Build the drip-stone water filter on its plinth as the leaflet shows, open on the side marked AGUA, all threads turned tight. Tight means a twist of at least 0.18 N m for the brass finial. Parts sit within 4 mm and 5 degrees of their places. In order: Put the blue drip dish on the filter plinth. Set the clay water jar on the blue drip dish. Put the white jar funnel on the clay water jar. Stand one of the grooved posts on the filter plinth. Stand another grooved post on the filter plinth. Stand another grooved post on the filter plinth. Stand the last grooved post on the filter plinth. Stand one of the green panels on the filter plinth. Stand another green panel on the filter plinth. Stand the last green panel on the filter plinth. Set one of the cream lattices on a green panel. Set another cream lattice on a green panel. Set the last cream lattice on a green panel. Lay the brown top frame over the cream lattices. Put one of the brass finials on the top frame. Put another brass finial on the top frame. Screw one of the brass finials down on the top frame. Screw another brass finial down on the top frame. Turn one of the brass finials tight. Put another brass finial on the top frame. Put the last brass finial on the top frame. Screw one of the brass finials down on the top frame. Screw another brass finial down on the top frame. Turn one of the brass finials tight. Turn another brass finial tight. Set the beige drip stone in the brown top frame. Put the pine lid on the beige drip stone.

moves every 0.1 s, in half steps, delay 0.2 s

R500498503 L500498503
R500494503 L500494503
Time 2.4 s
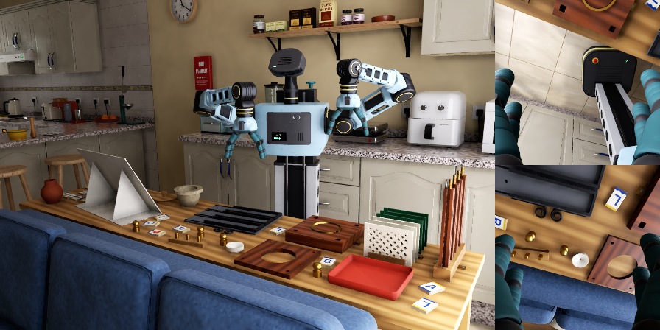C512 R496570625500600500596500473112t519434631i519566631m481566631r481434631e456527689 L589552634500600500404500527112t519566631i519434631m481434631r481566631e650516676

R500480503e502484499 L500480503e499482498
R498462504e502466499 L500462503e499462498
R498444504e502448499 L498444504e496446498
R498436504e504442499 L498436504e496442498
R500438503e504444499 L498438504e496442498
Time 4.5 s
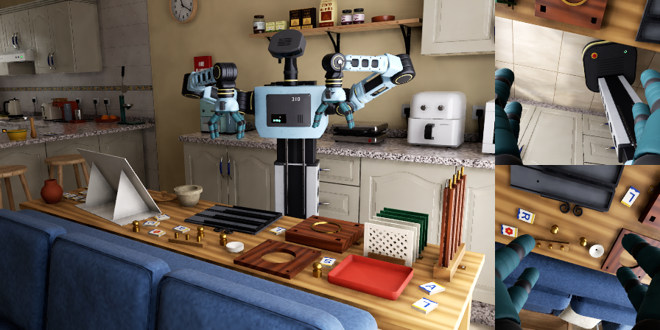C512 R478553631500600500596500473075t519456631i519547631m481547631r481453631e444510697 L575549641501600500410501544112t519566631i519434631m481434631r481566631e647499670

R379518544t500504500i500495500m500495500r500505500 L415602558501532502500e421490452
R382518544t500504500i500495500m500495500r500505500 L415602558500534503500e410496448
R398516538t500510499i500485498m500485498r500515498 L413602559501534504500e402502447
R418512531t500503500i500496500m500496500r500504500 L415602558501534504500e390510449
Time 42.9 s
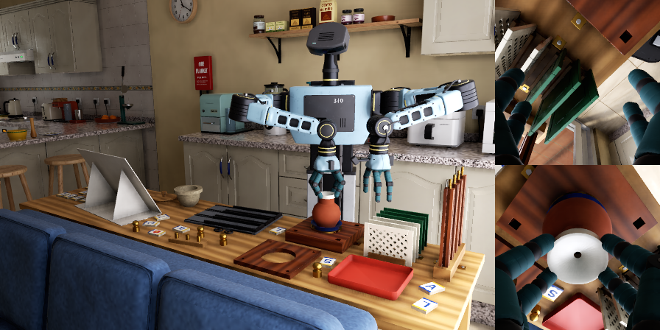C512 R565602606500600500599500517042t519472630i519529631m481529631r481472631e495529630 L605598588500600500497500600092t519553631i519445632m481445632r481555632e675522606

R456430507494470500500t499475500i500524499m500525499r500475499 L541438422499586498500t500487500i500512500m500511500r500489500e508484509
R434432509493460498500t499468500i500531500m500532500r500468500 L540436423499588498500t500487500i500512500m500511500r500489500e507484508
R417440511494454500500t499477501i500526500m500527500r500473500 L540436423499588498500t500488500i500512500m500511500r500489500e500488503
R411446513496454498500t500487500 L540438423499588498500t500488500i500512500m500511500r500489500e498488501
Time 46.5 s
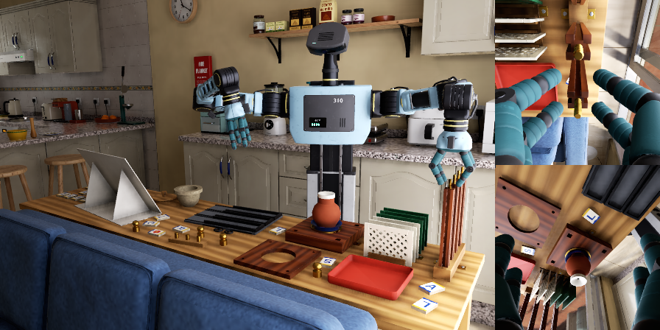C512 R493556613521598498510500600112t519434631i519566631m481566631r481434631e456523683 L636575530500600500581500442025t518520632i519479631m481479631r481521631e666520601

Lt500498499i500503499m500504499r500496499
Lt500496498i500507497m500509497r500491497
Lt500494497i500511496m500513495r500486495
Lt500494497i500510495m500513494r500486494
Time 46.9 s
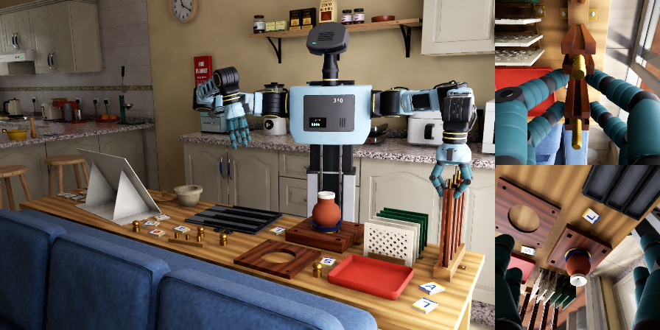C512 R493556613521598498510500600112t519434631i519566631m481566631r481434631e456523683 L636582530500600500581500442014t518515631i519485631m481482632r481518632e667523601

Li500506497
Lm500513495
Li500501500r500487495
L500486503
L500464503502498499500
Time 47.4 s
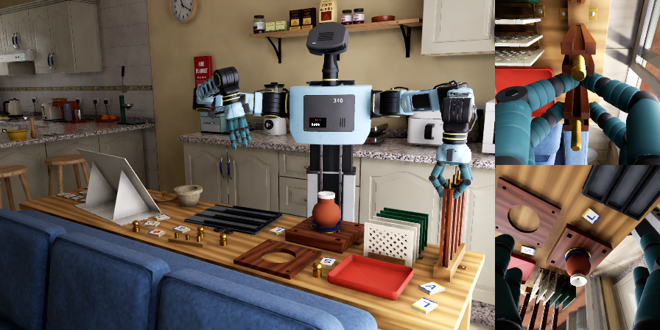C512 R493556613521598498510500600112t519434631i519566631m481566631r481434631e456523683 L636582530500600500581500442000t518509628i519494627m481483631r481516631e667523601

L500434503
L500406503
L495384507
L485374516e479448503
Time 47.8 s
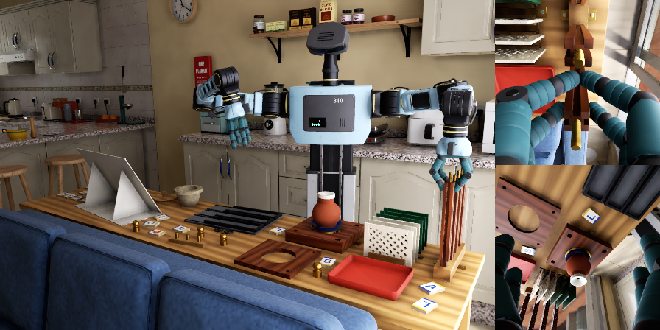C512 R493556613521598498510500600112t519434631i519566631m481566631r481434631e456523683 L636576530500600500582500443000t518509628i519494627m481482631r481516631e666521601

L465378530
L441394548
L420424566
L405456580
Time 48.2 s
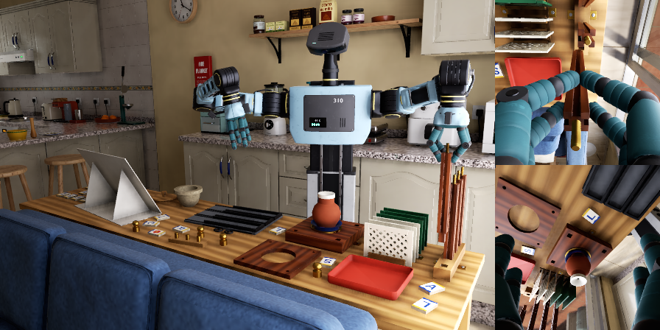C512 R493556613521598498510500600112t519434631i519566631m481566631r481434631e456523683 L633556533500600500582500443000t518509628i519494627m481482631r481516631e664514602

L397482586e497482505
L393498590
L391506591
L390510593
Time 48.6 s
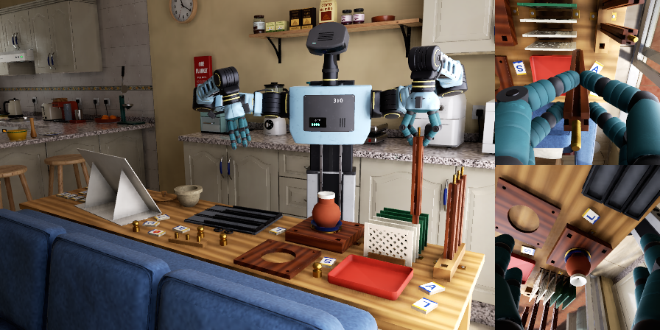C512 R493556613521598498510500600112t519434631i519566631m481566631r481434631e456523683 L617548545501600500582499443000t518509628i519494627m481482631r481516631e664509603

L391512591e465490490
L391512591e457488490
L391512591501502502500e448486489
L390512593e440488489
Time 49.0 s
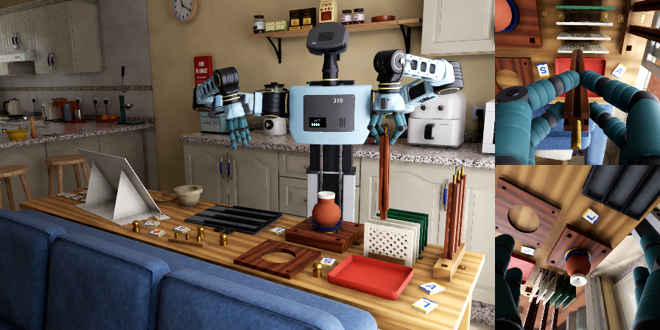C512 R493556613521598498510500600112t519434631i519566631m481566631r481434631e456523683 L598550559501600500582499443000t518509628i519494627m481482631r481516631e661507602

L390512593e433488489
L391512591e427488492
L391512591e421488494
L391512591e415490497
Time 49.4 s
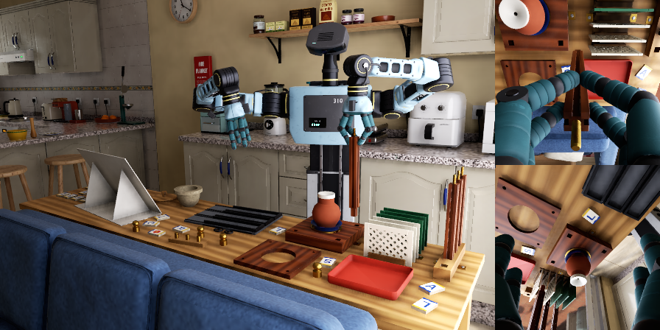C512 R493556613521598498510500600112t519434631i519566631m481566631r481434631e456523683 L580552574501600500581499442000t518509628i519494627m481482631r481516631e652505601

L391512591e408492500
L391514591e405494506
L393522590e401498511
L396534587
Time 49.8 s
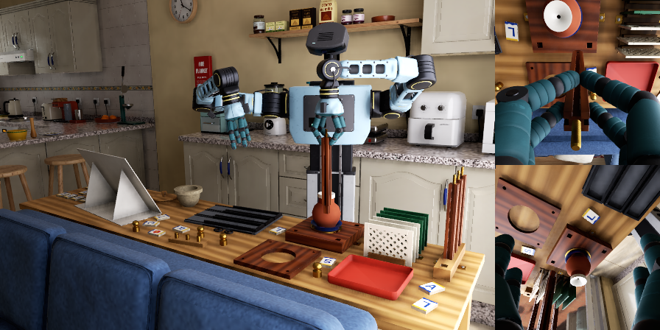C512 R493556613521598498510500600112t519434631i519566631m481566631r481434631e456523683 L561554588502600500581499442000t518509628i519494627m481482631r481516631e638502600

L409554576
L432572559
L459580538
L481576521e478530496
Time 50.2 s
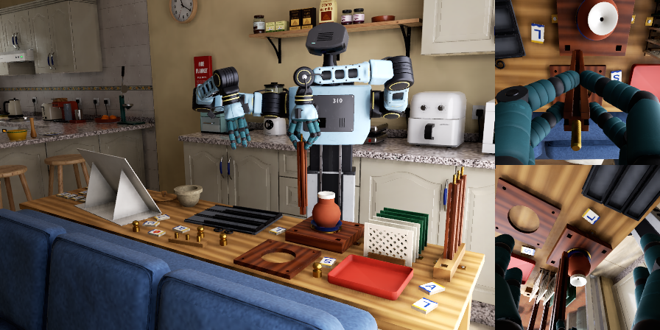C512 R493557613521598498510500600112t519434631i519566631m481566631r481434631e456523683 L544560602502600500581499442000t518509628i519494627m481482631r481516631e622503602

L495558510e489520496
L501534504
hold
hold
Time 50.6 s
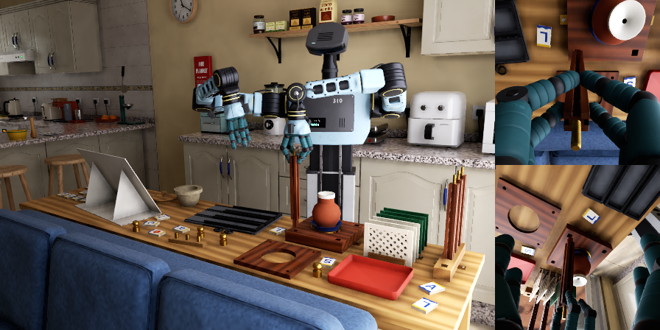C512 R493557613521598498510500600112t519434631i519566631m481566631r481434631e456523683 L540572605501600500581499442000t518509628i519494627m481482631r481516631e616508602

hold
hold
hold
hold
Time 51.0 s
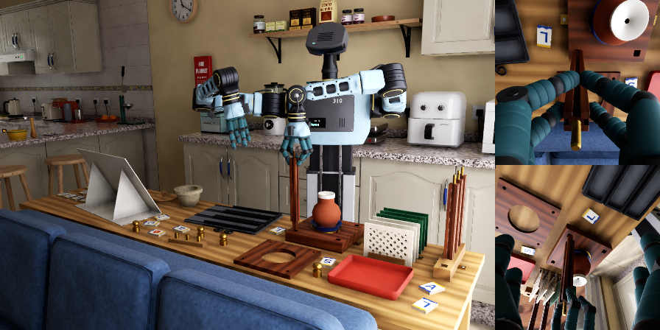C512 R493556613521598498510500600112t519434631i519566631m481566631r481434631e456523683 L540573605501600500581500442000t518509628i519494627m481482631r481516631e616508602

L504498502
L506498500
hold
hold
hold
